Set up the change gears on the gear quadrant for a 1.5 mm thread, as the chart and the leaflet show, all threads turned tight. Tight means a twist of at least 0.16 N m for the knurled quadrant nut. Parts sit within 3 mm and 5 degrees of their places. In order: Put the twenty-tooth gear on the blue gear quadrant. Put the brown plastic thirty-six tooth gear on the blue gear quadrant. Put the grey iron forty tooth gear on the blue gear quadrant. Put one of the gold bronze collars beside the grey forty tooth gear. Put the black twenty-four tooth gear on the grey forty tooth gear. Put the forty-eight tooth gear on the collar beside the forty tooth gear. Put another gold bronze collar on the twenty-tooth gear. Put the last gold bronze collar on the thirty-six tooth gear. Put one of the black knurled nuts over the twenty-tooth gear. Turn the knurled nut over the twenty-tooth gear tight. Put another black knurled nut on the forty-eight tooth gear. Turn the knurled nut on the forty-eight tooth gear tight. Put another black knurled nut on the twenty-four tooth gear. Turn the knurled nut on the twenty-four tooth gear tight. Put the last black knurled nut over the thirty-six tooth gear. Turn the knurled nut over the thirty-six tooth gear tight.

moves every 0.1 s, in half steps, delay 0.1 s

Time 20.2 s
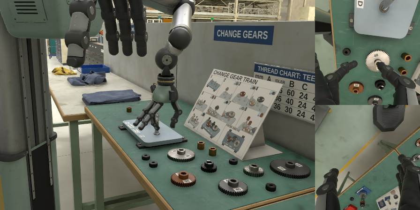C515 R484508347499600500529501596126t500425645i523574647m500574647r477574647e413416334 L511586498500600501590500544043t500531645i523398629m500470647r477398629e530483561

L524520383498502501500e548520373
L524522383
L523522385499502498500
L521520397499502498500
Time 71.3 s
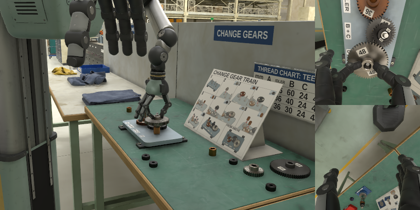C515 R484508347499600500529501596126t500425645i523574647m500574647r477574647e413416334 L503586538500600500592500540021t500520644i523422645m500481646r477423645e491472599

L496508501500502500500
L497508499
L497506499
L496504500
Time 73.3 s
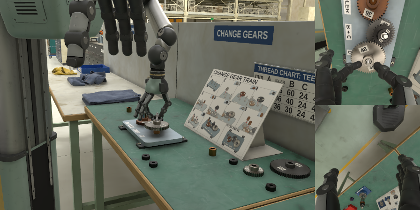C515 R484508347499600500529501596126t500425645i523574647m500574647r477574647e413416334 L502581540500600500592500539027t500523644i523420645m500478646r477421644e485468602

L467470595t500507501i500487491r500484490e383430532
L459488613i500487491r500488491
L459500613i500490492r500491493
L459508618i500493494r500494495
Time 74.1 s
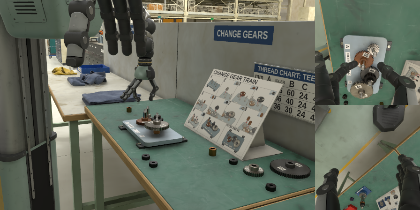C515 R483508347499600500529501596126t500425645i523574647m500574647r477574647e414416334 L486579588500600500592500539043t500531645i523402634m500471647r477400631e448445604

L458520616r500498498e477494496
L459522613r500499499
L460524615
L460524611
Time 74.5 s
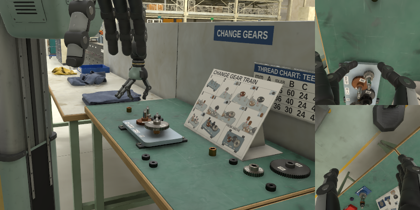C515 R483508347499600500529501596126t500425645i523574647m500574647r477574647e414416334 L478584610500600499592500539043t500531645i523399631m500471647r477397629e446445604

L463526607e511526506
L467526600
L470526585502500499500
L475524566
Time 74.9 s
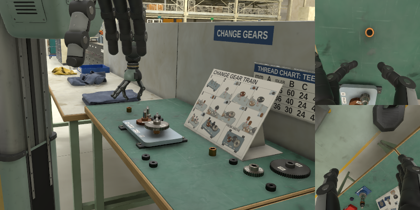C515 R483508347499600500529501596126t500425645i523574647m500574647r477574647e414416334 L471590633500600499592500539043t500531645i523398630m500471647r477397629e450451606

L483522550
L490516530
L494510513
L495504504
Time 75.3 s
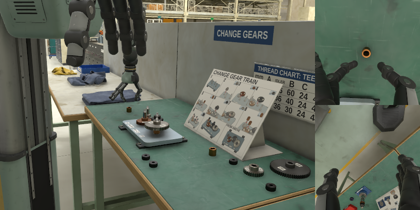C515 R483508347499600500529501596126t500425645i523574647m500574647r477574647e414416334 L468595643500600500592500539043t500531645i523398630m500471647r477397629e453456606

hold
hold
hold
L496508500
L494514502502500499500e492518501
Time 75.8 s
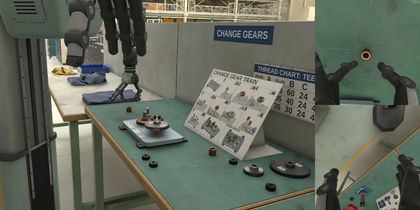C515 R483508347499600500529501596126t500425645i523574647m500574647r477574647e414416334 L467595643500600500592500539043t500531645i523398630m500471647r477397629e454457607

L497514508e457532500
L493518505
L490526497
L491532493t500499500m500501500
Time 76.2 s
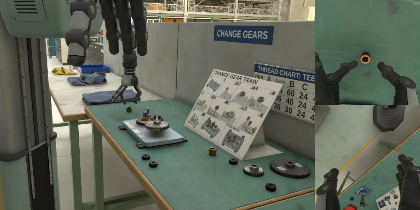C515 R484508347499600500529501596126t500425645i523574647m500574647r477574647e414416334 L467600644501600501592499539043t500531645i523398630m500471647r477397629e441468605

L495528498t500496500m500505500
L497522499t500492500m500508500
L499516498t500489500m500511500
L501510497t500493500m500506500
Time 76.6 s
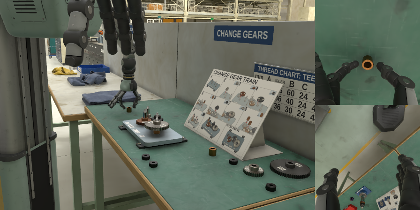C515 R483508347499600500529501596126t500425645i523574647m500574647r477574647e414416334 L466606643501600500592499539030t500525645i523398630m500477647r477397629e435479603

L499504498t500489497i500501501m500517494r500503503
Lt500499500i500499499m500503499r500500501
Lt500487495i500501501m500520492r500503503
Lt500475489i500503503m500535481r500504503
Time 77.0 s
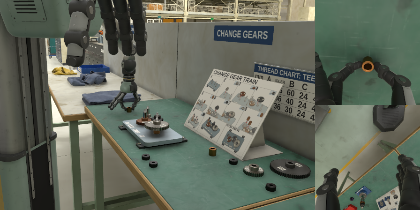C515 R483508347499600500529501596126t500425645i523574647m500574647r477574647e414416334 L466607643500600500592499539022t500522645i523399631m500482646r477399630e434480602

Lt500468483i500507505m500544471r500507506
Li500508506m500543472r500507505
L500498500i500506505m500544472r500506505
Lt500470485i500507504r500507505
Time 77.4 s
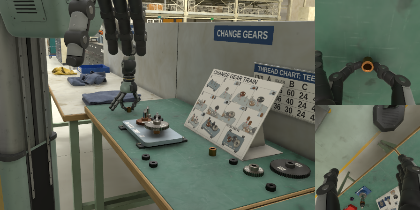C515 R483508347499600500529501596126t500425645i523574647m500574647r477574647e414416334 L466607643500600501592499539019t500519643i523406637m500482646r477406637e434480602

L500498500t500471485i500507504m500544471r500507504
Li500506504r500504503
Li500507504r500504502
Li500507504r500504502
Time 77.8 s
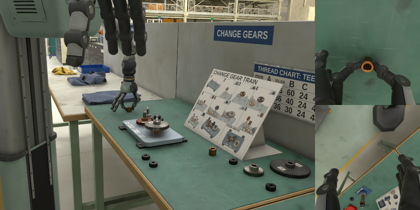C515 R483508347499600500529501596126t500425645i523574647m500574647r477574647e414416334 L466607644500600501592499539019t500519644i523414641m500482646r477412641e435480602

L500492496i500504502r500502501
L503476490i500503501r500503502
L506462478498500501500i500503501r500504502
L514454455i500503501r500503501e471470499
